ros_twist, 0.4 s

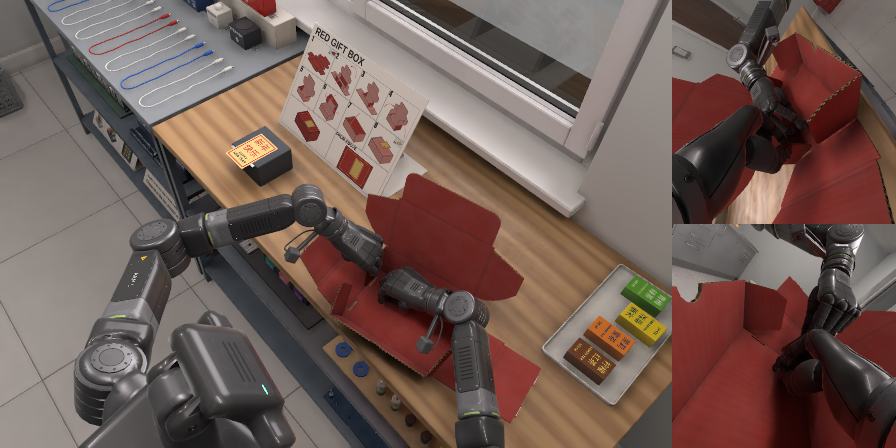R 563 60 15, 9 44 -89, 0 90 44, 0, tips 14 52 117, 25 50 125, 3 48 124, -12 51 122, -28 53 109. L 572 116 68, 32 -9 -94, 0 100 -9, 0, tips 14 -42 122, 17 -54 123, 6 -45 63, -10 -43 55, -22 -42 51. Base. Camera -34 -258 1115, 50 38 -78, 60 -80 -1

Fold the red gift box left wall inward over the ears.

right_twist: {linear: {x: -0.001, y: -0.001, z: 0.002}, angular: {x: 0.00, y: 0.00, z: 0.00}}
right_gripper: {position: 0.000}
right_thumb: {thumb_x: -0.003, thumb_y: -0.001, thumb_z: -0.002}
right_index: {index_x: 0.003, index_y: 0.003, index_z: 0.001}
right_middle: {middle_x: 0.000, middle_y: 0.000, middle_z: 0.000}
right_ring: {ring_x: 0.000, ring_y: 0.000, ring_z: 0.000}
right_little: {little_x: 0.000, little_y: 0.000, little_z: 0.000}
left_twist: {linear: {x: -0.007, y: 0.000, z: -0.005}, angular: {x: 0.00, y: 0.00, z: 0.00}}
left_gripper: {position: 0.000}
left_thumb: {thumb_x: 0.000, thumb_y: 0.000, thumb_z: 0.000}
left_index: {index_x: 0.000, index_y: 0.000, index_z: 0.000}
left_middle: {middle_x: 0.000, middle_y: 0.000, middle_z: 0.000}
left_ring: {ring_x: 0.000, ring_y: 0.000, ring_z: 0.000}
left_little: {little_x: 0.000, little_y: 0.000, little_z: 0.000}
cmd_vel: {linear: {x: 0.000, y: 0.000}, angular: {z: 0.000}}
